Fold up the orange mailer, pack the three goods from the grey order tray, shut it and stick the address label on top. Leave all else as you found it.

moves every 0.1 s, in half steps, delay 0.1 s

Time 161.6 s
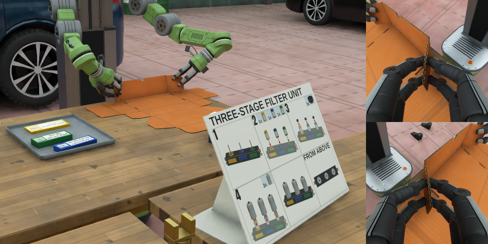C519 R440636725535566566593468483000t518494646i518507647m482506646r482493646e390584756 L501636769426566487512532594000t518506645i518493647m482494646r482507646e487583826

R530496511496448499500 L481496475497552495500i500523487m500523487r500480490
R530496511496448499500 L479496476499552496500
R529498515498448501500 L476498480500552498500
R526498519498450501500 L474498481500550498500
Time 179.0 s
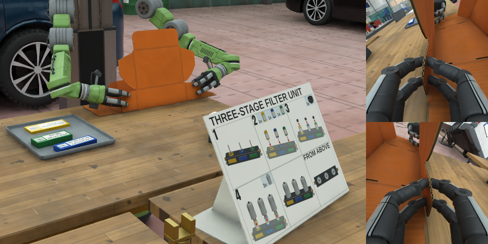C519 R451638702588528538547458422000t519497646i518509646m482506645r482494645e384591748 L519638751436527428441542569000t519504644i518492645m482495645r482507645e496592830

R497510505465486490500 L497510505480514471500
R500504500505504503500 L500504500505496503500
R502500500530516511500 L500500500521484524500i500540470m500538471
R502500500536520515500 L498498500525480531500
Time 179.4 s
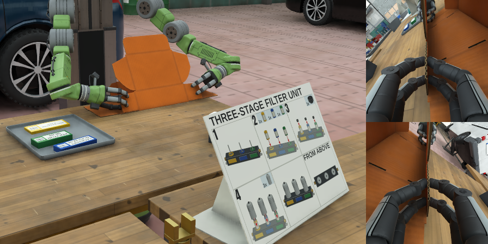C519 R451639702587528540549445432000t518496646i518508646m482506645r482494645e384592748 L519639752435528429450555567000t519505645i518493645m482495645r482507645e497592830

R501498502537520517500 L498498500527480531500
R501498502537520519500 L498498500530480530500
R501498502537520519500 L496498499532480528500
R501498504536520521500 L494498501532480528500
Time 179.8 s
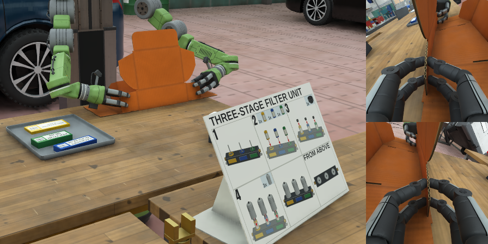C519 R452639702590528534542471414000t518496646i518508646m482506645r482494645e383592750 L520639751439528426431529567000t519505645i518493645m482495645r482507645e494593831

R502498511540522522500 L489496502532478530500
R502496517542526522500 L485496504535474533500
R502496525541528518500 L476496505531470532500
R505498532534530512500t500529480i500457466m500464474r500541467e492522568 L468496505524470530500
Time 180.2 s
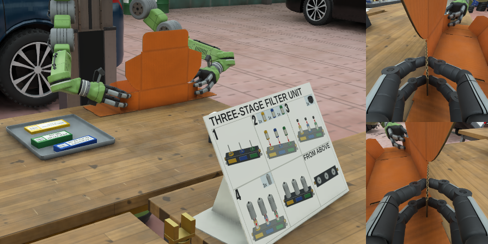C519 R452638703590533528528503404000t518496646i518507646m482506644r482494645e382593757 L518638751446533423418497557000t519505645i518493645m482495644r482507645e489593834

R508500535527532507500 L464498504514468526500
R512500536522532501500m500465476 L463498499509466521500t500472481i500538472m500536473
R518502537519534496500 L460500494504466517500
R522504538516534494500i500459468 L457502490498466516500t500470479i500537473m500537474
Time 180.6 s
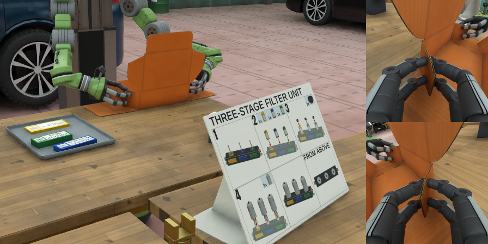C519 R453637708594533511504521402000t518494647i518506645m482506644r482493646e379597772 L513637752461534414408479533000t518507646i518494644m482494644r482508646e474596841

R521504532510524494500t500533477i500459469m500462473r500541468 L463502491497478514500i500538471m500538472r500459468
hold
R509506506501490496500 L491504494497510503500
R502506499497478497500 L501506496497522497500
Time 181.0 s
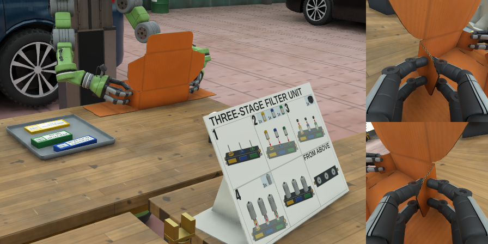C519 R454637711595532497488524404000t518493648i518507645m482507643r482493646e377599786 L510637752474532409405475519000t518508647i518494644m482494643r482508646e463597847

R500508492492472498500 L509506496496526493500
R497506489488470497500 L511504497495528488500
R497506485486472499500 L513504497495528486500
R498506483485474501500 L515504496495528486500
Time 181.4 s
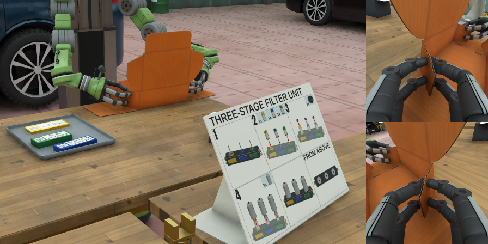C519 R452637708594532510505516401000t518494647i518506645m482506643r482493646e379598777 L513637752462533413407485535000t518507646i518494644m482495643r482507646e471597843

R500504490490480500500 L511502497496520491500t500471480i500538471
hold
hold
hold
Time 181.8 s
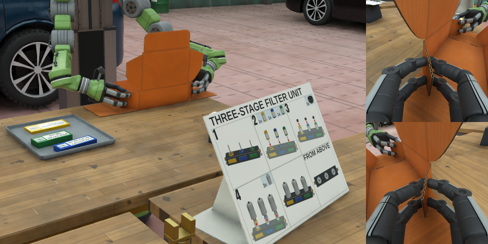C519 R452638706593532517515509402000t519494647i518506645m482505643r482493646e380597768 L516638752455533417411491545000t519506645i518494644m482495643r482507646e479596839

hold
Lt500476486i500532478m500532479r500465476
Lt500491496i500514494m500513494r500485493
Lt500501500i500500501m500500501r500500501
Rt500531478m500463472 Lt500501500i500499500m500499500r500501500
Lt500501499i500498499m500498499r500501499
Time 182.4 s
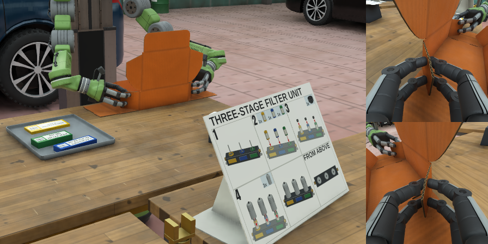C519 R452638706593532518515509402000t519494647i518506645m482505643r482493646e380597768 L516638752455533417411490545000t519508646i518494645m482495644r482509647e479596839

Lt500501499i500498499m500498499r500501498
Lt500505499i500495500m500494500r500505499
Lt500508501i500490502m500489502r500508500
Lm500490503
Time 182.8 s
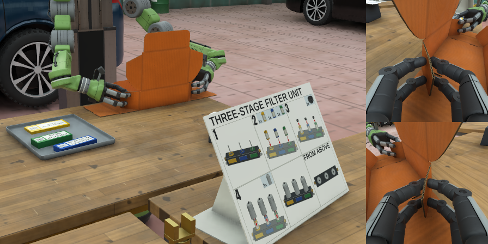C519 R452638706593532518515509402000t519494647i518506645m482505643r482493646e380597768 L515638752455533417411490545004t519511645i518491644m482492644r482511646e479596839

Li500494502r500504501
L501498506500502500500t500503500i500496501m500495501r500503500
L509498537500508502500t500508500i500492500m500491500r500508500
L518498570499516504500t500510500i500490500m500490500r500510500
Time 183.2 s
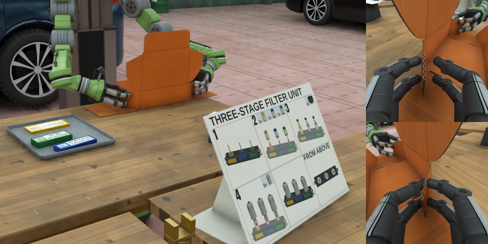C519 R452638706593532518515509402000t519494647i518506645m482505643r482493646e380597768 L515638752454533418411490545019t519518646i518482646m482482646r482518646e479596839

L518494572493530502500
L512486554483546502500
L511482540479554501500
L509480531480552499500t500501500
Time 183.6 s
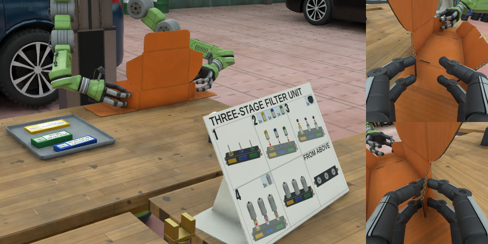C519 R452638706593532518515509402000t519494647i518506645m482505643r482493646e380597768 L518636765437527427423492563038t519527646i518473646m482473646r482527646e490592838

L505484520486534499500
Rt500531479m500463471 L500492508494514499500
hold
hold
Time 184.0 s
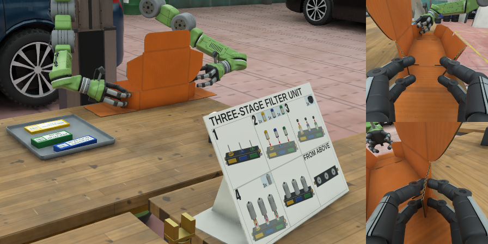C519 R453638706593532518516509402000t519494647i518506645m482505643r482493646e380597768 L519634770421520442440500580040t519528646i518472646m482472646r482528646e505584832

hold
Lt500501501i500498501m500498501r500502501
Lt500515503i500484503m500484503r500516503
Lt500541499i500458499m500458499r500542499
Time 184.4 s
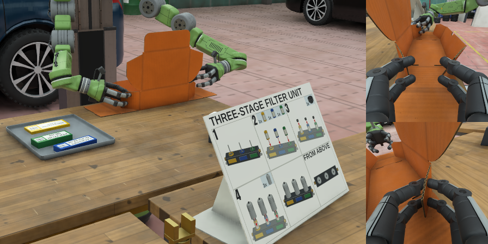C519 R452638706593532518516509402000t519494647i518506645m482505643r482493646e380597768 L519634770421521442441500581042t519529647i518471647m482471647r482529647e505584832

L498498501t500561487i500440489m500440489r500562488
Lt500554480i500440479m500441479r500559479
Lt500534482m500461481
Lt500516489r500518488
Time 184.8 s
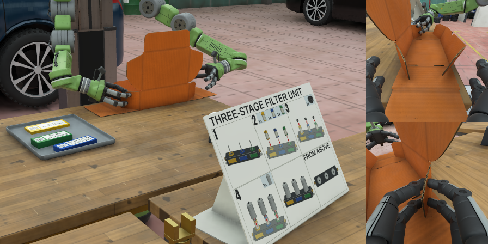C519 R452638706593532518516509402000t519494647i518506645m482505643r482493646e380597768 L519634770421521442441500581126t519590635i518409637m482410637r482591637e505584832

hold
Rt500530479i500460469 Lt500505494
Lt500501498
Lt500500499
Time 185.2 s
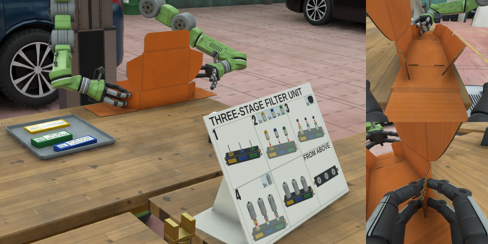C519 R452638706593532518516509402000t519494647i518506645m482505643r482493646e380597768 L519634770421521442441500581126t519600628i518398629m482398629r482603628e505584832

L483502494
Rt499530480i500459469m500462470 L459508482
L443512474e448534502
L440512469
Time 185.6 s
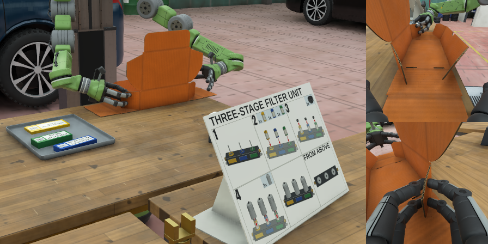C519 R452638706593532518516509402000t518494647i518506645m482505643r482493646e380597768 L513635767421521442441500581126t519601627i518398629m482398629r482603629e501586832

L442512467
L444512466
L450512467
L456510471
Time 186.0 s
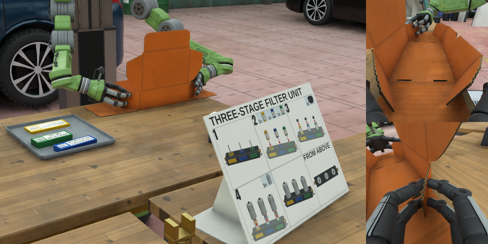C519 R452638706593532518516509402000t518494647i518506645m482505643r482493646e380597768 L501638760421521442441500581126t519601627i518398629m482398629r482603629e491592832

L466508477500498500500
L477506486t500499501r500499500
L488502491i500501501m500501501r500499501
L496500493t500495504i500507506m500507505r500493505
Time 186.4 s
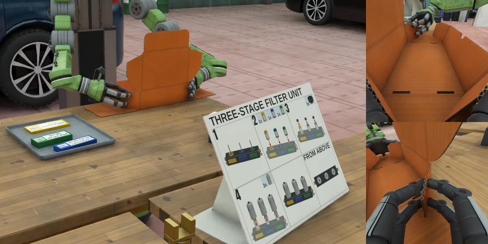C519 R452638706593532518516509402000t518494647i518506645m482505643r482493646e380597768 L495639755421521442440500580126t519601627i518398629m482398629r482602629e486594831

L500500492
L502498492
L501498494t500496503i500505503m500504503r500496503
L501500496t500495503i500504502m500504502r500496502
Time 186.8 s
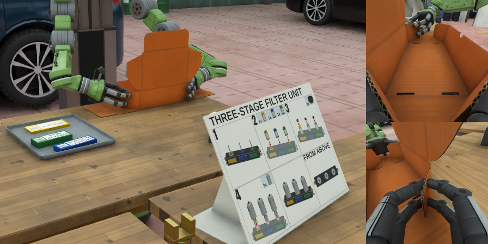C519 R452638706593532518516509402000t518494647i518506645m482505643r482493646e380597768 L496639754422521442440500580126t519598629i518403633m482405634r482596633e487594830

Lt500495503m500504502r500496503
Lt500496503m500503502r500495503
Rm500462469 L500498500i500502501m500502502r500494504
Lt500496503i500504502m500505503r500490505
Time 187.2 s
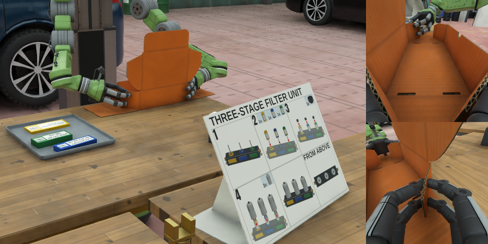C519 R452638706593532518516509402000t518494647i518506645m482505643r482493646e380597768 L496640753421521442441500580126t519594632i518406634m482409636r482594635e487594830

Lt500495504i500505503m500506503r500489506
Lt500495504i500506503m500507503r500488506
Lt500495503i500509505r500492504
Rt500527483i500462473m500464472r500538472
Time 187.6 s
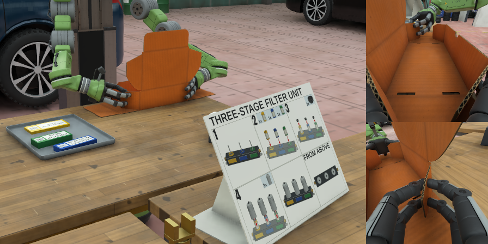C519 R452638706593532518516509402000t518494647i518506645m482505643r482493646e380597768 L496640753421521442441500581126t519589636i518409636m482414639r482590636e488593829

Rt500513494i500481491m500482490r500519490 Lt500498501i500506503r500494503
Rt500500499i500500501m500499500r500500501 Lt500501500i500502501m500499499r500496502
Rt500499500i500501500m500501500r500499500 Lt500502499i500499500m500496498r500498501
Rt500499500i500502500m500501500r500499500 Li500497498m500495497r500500501
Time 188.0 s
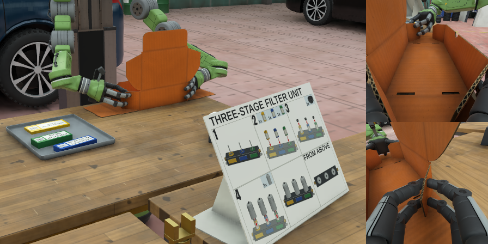C519 R452638706593532518515509402000t518492647i518506645m482506644r482491647e380597768 L496639753421521442440500580126t519589636i518411637m482415639r482590636e488593830

Rt500499500i500502500m500502500r500499499 Lt500502499i500499500r500501500
Rt500497499i500504500m500503500r500497499 Lt500502499i500499499m500496497r500501499
Rt500490499i500511501m500512501r500491499 Lr500501499
Rt500491499i500512501m500513502r500492500 Lm500497498
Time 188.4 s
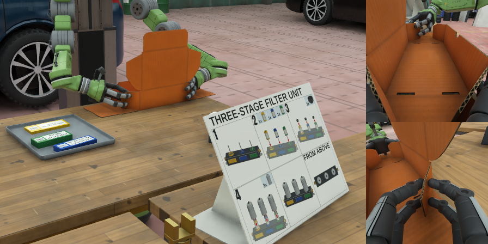C519 R452638706593533518516510402005t518489647i518510645m482509644r482489646e380597768 L496640753421521442440500580126t519591635i518409635m482410636r482592635e487594830

Rt500494500i500508501m500510502 Li500499500
R498498501i500502500 Li500501501m500500501r500499500
R470498505502494500500t500495500i500505500m500508500r500494500 Lt500498501i500504503m500503502r500497502
R429498512504486501500t500498500i500501500m500502500r500498500 Lt500496502i500508505m500506504r500494504
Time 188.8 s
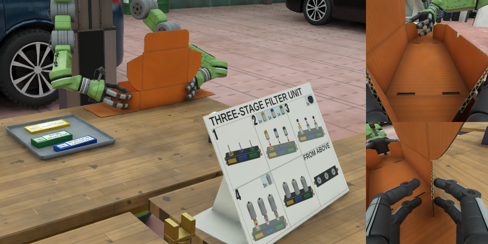C519 R452638706593533518516510402022t518481647i518519646m482520646r482482646e380597768 L496640753422521442440500580126t519592634i518407634m482408635r482592635e487594830

R423500510498470500500t500494500i500506500m500507500r500493500 Li500507504m500506503
R443500505490456500500t500490500i500510500m500510500r500489500 Lt500495503i500507503m500506502r500493503
R462500497484446500500t500485500i500515500m500516500r500484500 Lt500498502i500503501m500502501r500496502
R470500495483444502500t500491500i500508500m500508500r500491500 Lt500500501i500501500m500499499r500498501
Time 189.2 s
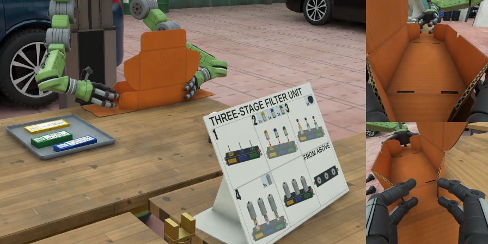C519 R438638708586534538539506408039t518473647i518527646m482529646r482473647e378594760 L496639753422521442440500580126t519588637i518413638m482415638r482588637e487594830

R480498497487458501500t500499500i500502500m500502500r500498500 Lt500501500i500499500m500497499r500501500
Rt500497500i500504500m500504500r500496500 Lt500501499i500498499
Rt500491500i500510500m500510500r500491500 Lm500497499
Rt500485500i500515500m500516500r500485500 Lt500501500m500498499
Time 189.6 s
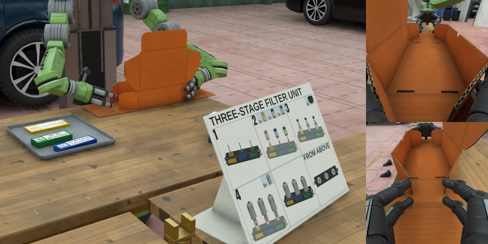C519 R434638708575537555559500419053t518466647i518534647m482537646r482466647e380587745 L496640753421521442440500580126t519589636i518411637m482412637r482590636e487594830

Rt500482500i500518500m500518500r500482500 Lt500501500
Rt500484500i500516500m500515500r500483500 Lm500499499r500500499
Rt500490500m500508500r500489500 Lr500501499
hold
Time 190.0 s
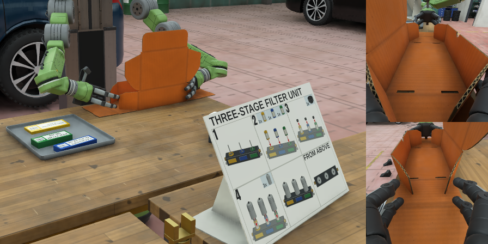C519 R434638708575537555559500419092t518445647i518553647m482556647r482446647e380587745 L496640753422521442440500580126t519591636i518410636m482410636r482590636e487594830

hold
hold
hold
hold
R514498512
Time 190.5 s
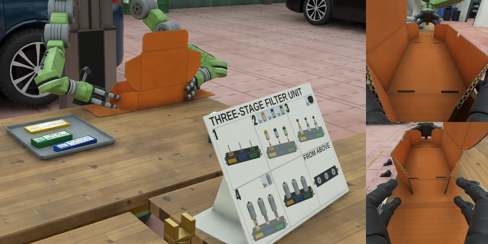C519 R434638708575537555559500419098t518443647i518556647m482557647r482443647e380587745 L496640753422521442440500580126t519591636i518410636m482410636r482591635e487594830

R533498526t500502500i500499500m500499500
R538498532i500498500m500498500r500502500
R532500528t500509500i500489501m500489501r500511501
R527498523t500514500i500480500m500480500r500520500
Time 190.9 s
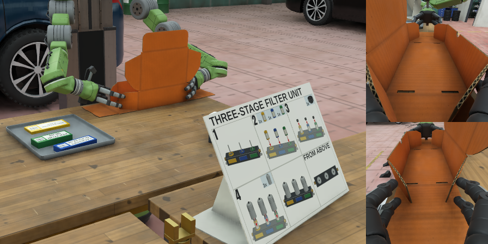C519 R440638712575538555559500419096t518444647i518556647m482556647r482444647e382589750 L496640753422521442440500580126t519591636i518410636m482410636r482591635e487594830

R526498521500500500500t500510501i500486501m500486501r500514501
R524498518t500504500i500494500m500495500r500505500
R522500518t500505499i500495499m500497499r500503499 Li500500501
R524500520t500506499i500493499m500494499r500505499
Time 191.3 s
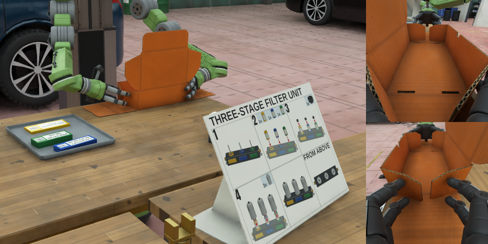C519 R445638716575538555559500419070t518456647i518541647m482541647r482459648e384590754 L496639753421521442440500580126t519591636i518410636m482410636r482591635e488594830

R525500523t500509499i500490499m500491499r500509499 Li500501501
R527498523t500512499i500486498m500487498r500513498
R529498524t500513498i500485497m500486497r500514497 Li500503501r500499501
R531498524t500512498i500486497m500485497r500515497 Lt500495503i500510505m500507504r500492504
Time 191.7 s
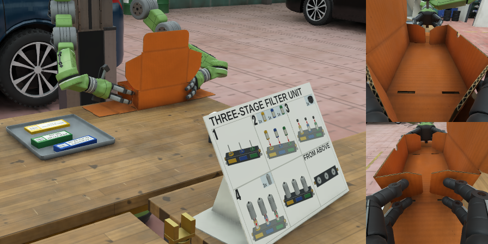C519 R451638720574538555559500420052t518465646i518532646m482533646r482467646e385592757 L496639753421521442440500580126t519591636i518409636m482410636r482591635e488594830

R534500529t500508499i500490498m500489498r500511498
R536498529t500503500i500496500m500495499r500505499 Lt500494503i500509505m500507504r500492504
R536498529t500499501i500503502m500502501r500498501 Lm500504502
R537498527t500496502i500508503m500508503r500492503 Lt500497502i500506504m500505502r500494504
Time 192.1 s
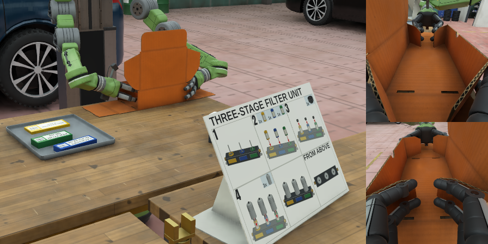C519 R458638726574538555559500420025t518477644i518518643m482519643r482481643e387593761 L496639753421521442440500580126t519588638i518414638m482415639r482588637e488594830

R536500529t500496502i500505503m500505503r500495503 Lt500497502i500507504m500506503r500492505
R536500529i500502502r500498502 Lt500496502i500508504m500507503r500491505
R536500529t500507498i500489497m500489497r500512497 Lt500495502i500508504m500508504r500490505
R526500521t500515495i500478492m500478492r500522492 Lt500495502i500508504m500509504r500489505
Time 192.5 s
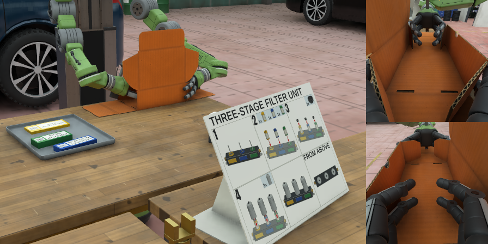C519 R466638732574538555560500420034t518474646i518524646m482525646r482475646e388594765 L496639753421521442440500580126t519586639i518417640m482417640r482587638e488594830

Rt500517495i500477491m500476491r500523491 Li500509504m500511505r500487506
Ri500485495m500485495r500515495 Lt500495503i500509504m500512505r500486506
Rt500491505i500516507m500517507r500483507 Lt500494503i500510504m500513505r500484507
Rt500489505m500517507r500479508 Lt500493503i500510504m500515505r500483507
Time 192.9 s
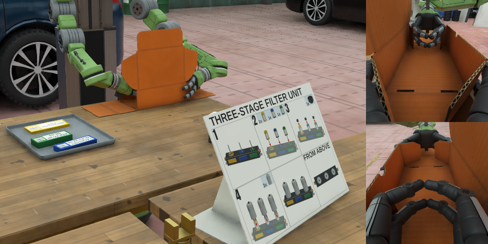C519 R470638734574538555559500420000t518489642i518502639m482506640r482494640e389595766 L496639753422521442440500580126t519584639i518420641m482419641r482586638e487594830

Rt500490504i500518506m500515505r500477507 Lt500492504i500511504m500516506r500481508
Rm500509502r500484503 Lt500492503i500512504m500518506r500480507
Rm500506501r500490501 Lt499491504i500514505m500520507r500479508
Rm500506501r500495500 L500498502500500500500t499491504i500515505m500522507r500477508
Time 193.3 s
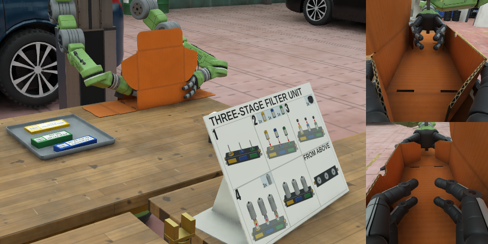C519 R470638734575538555559500419027t518478647i518521647m482520647r482473648e389595766 L496639753422521441440500580126t519583640i518421642m482419641r482585639e487594830

Rr500499499 Lt499490504i500516506m500524508r500476509
R500500502m500504500r500502499 L498502501t500490504i500517506m500525508r500474509
R500500502r500504499 Lt500489504i500519506m500527508r500473509
Rr500505499 Li500518506r500472509
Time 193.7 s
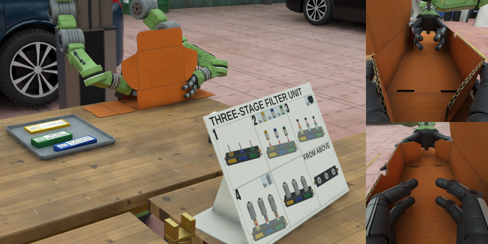C519 R469638734575538555559500419028t518478647i518522646m482523647r482470648e389595766 L496638753422521441440500580126t518581641i518422642m482420641r482584639e487593830

Rr500505499
Rm500502500r500505499 Lm500527508
Rr500504499 Lm500528508
Rr500504499 L495508503500502500500
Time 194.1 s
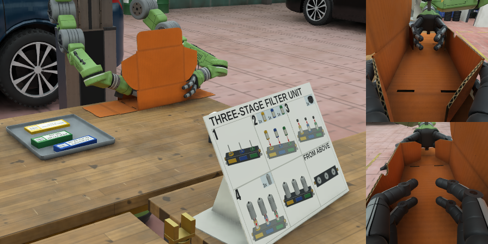C519 R469638734575538555559500419028t518478647i518522647m482523647r482475647e389595766 L496638753422521441440500580126t519580641i518423642m482420641r482584639e487593830

R502500499m500501500 L495512503
Rr500502500 L495512505
L495510503500504500500
hold
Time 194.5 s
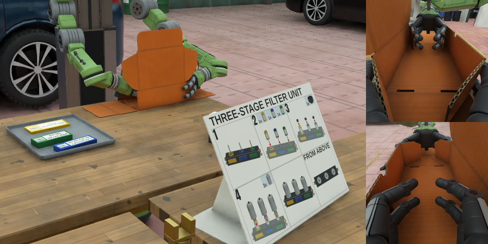C519 R470639734575538555559500419028t518478647i518522647m482522647r482479646e389595766 L496639753422521441440500580126t519581641i518422642m482420641r482584639e488593830

hold
R490498491t500502500i500498500m500499500r500501500 Lt499490504i500518506
R478498482t500504499i500495499m500495499r500505499
R465500475t500509497i500487496m500486496r500512496
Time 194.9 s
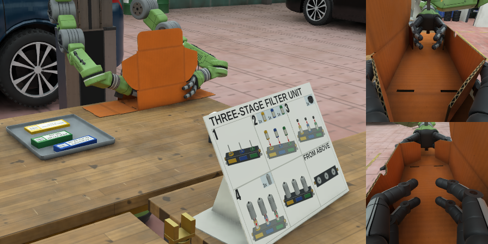C519 R469638733575538555559500419028t518478647i518522646m482523647r482480646e389595766 L496639753422521441440500580126t519582640i518422642m482420641r482584639e488593829

R456502471500498500500t501500500i500499500m500499500r500499500
R447502464t500497501m500502501 Li500517505m500529508r500474509
R442498457t500492502i500508502m500508502r500491502
R433498453497496497500t500490501i500511501m500510501r500489501
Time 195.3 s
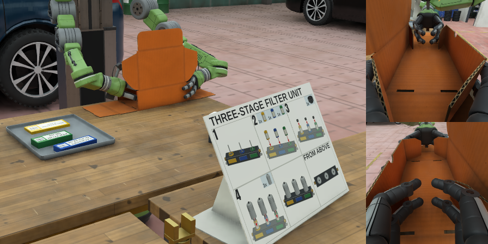C519 R460638727574537555560500420019t519482646i518517646m482517646r482483645e387593761 L496639753422521441440500580126t519582640i518422642m482420641r482584639e488593829

R430498450489492495500t500487500i500514500m500514500r500486500 Lm500530508r500472509
R437494456472484487500t500489500i500513500m500513500r500487501
R449490463458474479500i500508500
R458490469452468476500m500504500
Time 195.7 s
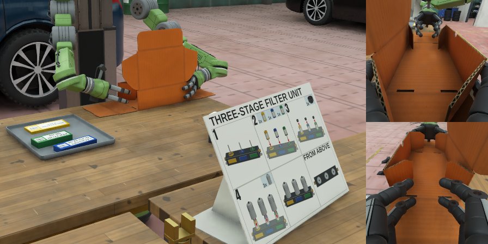C519 R446638716573539556564489424046t519469647i518530646m482530647r482470646e384590753 L496639753422521441440500580126t519582640i518422641m482420641r482584639e488593829

R461490472450468476500r500499500
R463490475450468476500
R463488475450468476500
R463488473450468476500
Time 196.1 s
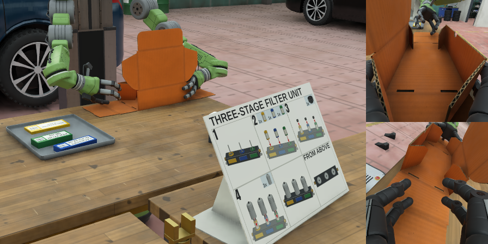C519 R437636710568546557573452451051t519466647i518533646m482534647r482466647e383588748 L496639753422521441440500580126t519582640i518422641m482420641r482584639e488593829

R461488472450468476500
R460488472450470476500 L495502505499502504500
R456488469451470474500e485484484 L497498505497502505500i501516505m501531508
R454490468452468476500 L499494506495502505500
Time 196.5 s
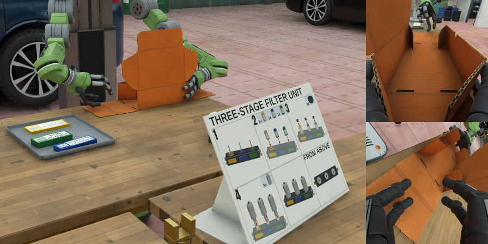C519 R429634703565554554568427490051t519466647i518533646m482534647r482466647e380587745 L496639753422520441440500580126t519582640i518422641m482420641r482584639e488593830

R454494470452470476500 L501490504494502507500t499491503m501532508
R462516478462476480500 L501488504494502509500
R474532488472482487500 L501486504494502507500
R487528495485490494500 L501488504497500505500
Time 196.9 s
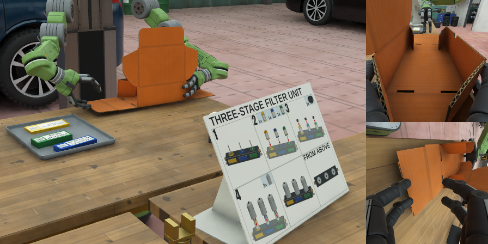C519 R420634697564559549552420529051t519466647i518533646m482534647r482466647e377586742 L496637754420515441441500581126t518582640i518423642m482420641r482585639e490592829

L503490503497500505500t500490504i500514505
hold
hold
hold
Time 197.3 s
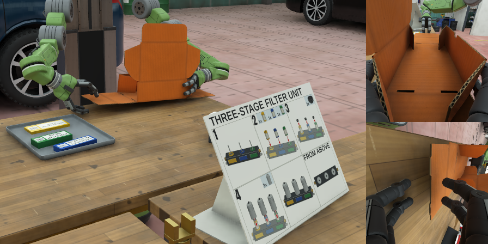C519 R418638695564560548548420536051t519466647i518533646m482534647r482466647e376588742 L497636754420511441441500581126t518582640i518423642m482420641r482585639e491592828

hold
R508484508500502500500 Lt500491504i500513505m500531508r500474509
R519472517e506492516 Lt500492504i500511504m500530508r500476509e502502499
R531478526e511496523 Le502504499
